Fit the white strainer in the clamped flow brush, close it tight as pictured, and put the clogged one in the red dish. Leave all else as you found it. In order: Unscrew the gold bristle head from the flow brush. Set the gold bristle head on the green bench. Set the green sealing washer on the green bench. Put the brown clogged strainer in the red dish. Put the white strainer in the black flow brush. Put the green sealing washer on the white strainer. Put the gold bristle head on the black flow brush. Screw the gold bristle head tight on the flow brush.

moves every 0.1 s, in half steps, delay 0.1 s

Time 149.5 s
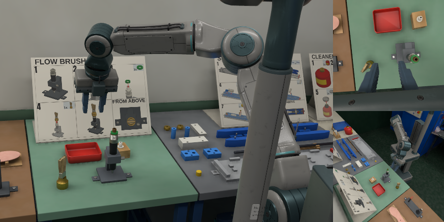C523 R458625539487594532593501536034e548566504

R565544533511486506500
R542548521507492503500
R522540510502496502500e518502511
R507526503
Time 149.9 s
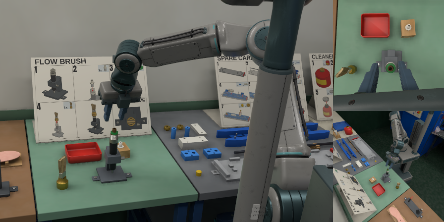C523 R470635545481591538590501544034e563560503

hold
hold
hold
R498512502500500498500
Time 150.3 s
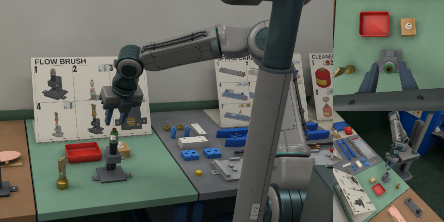C523 R470636546480591537590501545034e564560503

R498524502
R498528500500500498500
R502522500
R502512500
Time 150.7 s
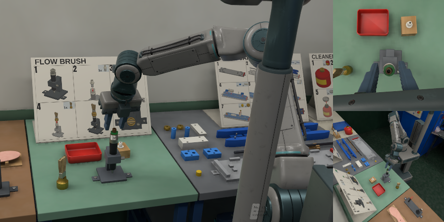C523 R470641546482591537590500545034e562562505

hold
hold
R500500498500500500482
hold
R500500500
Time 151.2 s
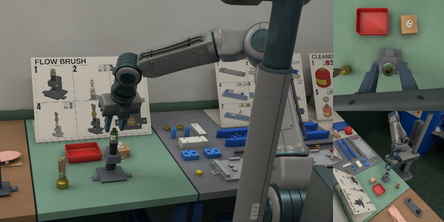C523 R470642546482591537590500545022e562562505

hold
hold
hold
R500500500500500500518
hold
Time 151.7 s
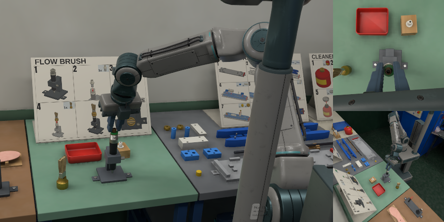C523 R470642546482591537590500545019e562562505

hold
hold
R500492500
R500482500
R502476500
